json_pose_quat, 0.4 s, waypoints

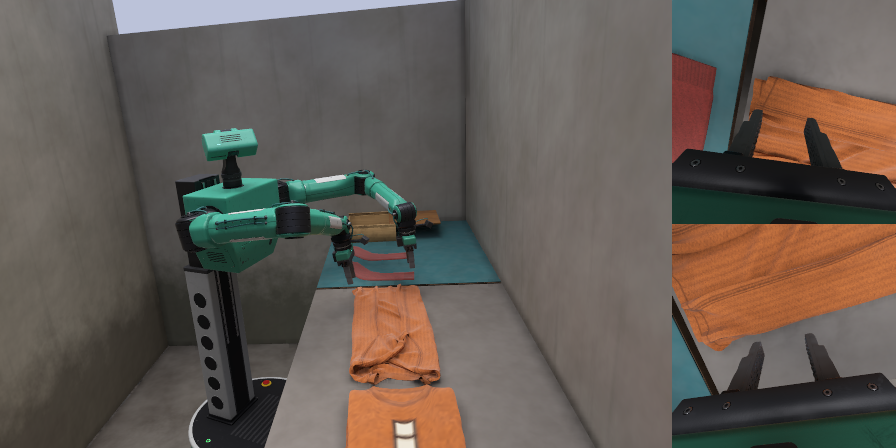R 467 110 129, 16 5 -99, 27 -96 0, 49. L 634 312 132, 7 3 -100, 46 -89 0, 49. Base. Camera 1229 -1404 840, -45 85 -28, 89 45 -8
{"right": {"position": [0.467, 0.110, 0.129], "rotation": [0.014, -0.987, -0.136, -0.081], "gripper": 0.049}, "left": {"position": [0.634, 0.312, 0.132], "rotation": [0.007, -0.971, -0.235, -0.036], "gripper": 0.049}, "base": [0.000, 0.000, 0.000]}

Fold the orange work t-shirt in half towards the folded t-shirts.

{"right": {"position": [0.431, 0.253, 0.113], "rotation": [0.019, -0.978, -0.182, -0.104], "gripper": 0.052}, "left": {"position": [0.630, 0.333, 0.116], "rotation": [0.011, -0.981, -0.186, -0.047], "gripper": 0.052}}
